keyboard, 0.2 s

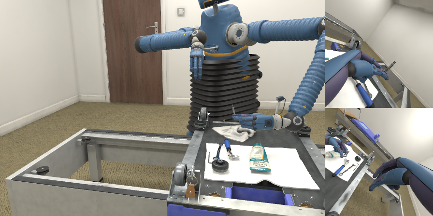R 172 215 1336, -3 97 -23, -25 -23 -94, 22, tips 15 23 144, 24 60 142, 6 61 142, -8 31 70. L 314 366 1149, -80 6 60, 60 7 80, 0, tips 18 -31 145, 16 -52 143, 7 -36 66, -10 -36 57. Camera 517, -1 27 96, 100 2 0

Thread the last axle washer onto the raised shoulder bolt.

R> a6 r5 w13 i1 x1 L> d29 f6 s25 q1 l4
